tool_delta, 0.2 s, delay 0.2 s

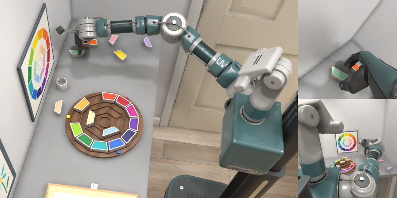R -176 1129 1092, -10 99 -3, -17 1 98, 45, tips 15 17 125, 24 77 126, 6 77 126, -10 40 66, -21 39 60. Base. Camera 1181, 9 80 59, 99 -11 0

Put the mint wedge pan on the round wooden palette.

R501502501500500500501t500499500r500500499l500500500 B500500500
